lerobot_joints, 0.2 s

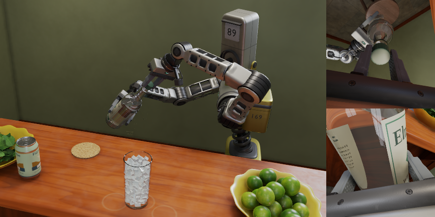R joints 64 -10 -47 64 -99 50 -75, 518 246 1127, 12 96 -27, 81 6 59, 79. L joints 18 136 13 112 -40 62 152, 384 277 1305, 58 -20 -79, 69 63 35, 32. Torso joints 441. Camera 108 1495 1816, 16 -88 -44, -98 -20 6
{"right_j1.pos": 63.8, "right_j2.pos": -9.8, "right_j3.pos": -46.8, "right_j4.pos": 64.1, "right_j5.pos": -98.6, "right_j6.pos": 49.8, "right_j7.pos": -75.0, "right_grip.pos": 72, "left_j1.pos": 18.0, "left_j2.pos": 135.8, "left_j3.pos": 13.5, "left_j4.pos": 112.3, "left_j5.pos": -40.1, "left_j6.pos": 61.5, "left_j7.pos": 152.4, "left_grip.pos": 29, "t1.pos": 441.4}

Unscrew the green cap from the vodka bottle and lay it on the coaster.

{"right_j1.pos": 63.8, "right_j2.pos": -9.6, "right_j3.pos": -46.8, "right_j4.pos": 64.5, "right_j5.pos": -98.6, "right_j6.pos": 49.9, "right_j7.pos": -74.6, "right_grip.pos": 63, "left_j1.pos": 19.9, "left_j2.pos": 135.3, "left_j3.pos": 13.6, "left_j4.pos": 110.7, "left_j5.pos": -39.5, "left_j6.pos": 64.9, "left_j7.pos": 150.4, "left_grip.pos": 0, "t1.pos": 441.8}
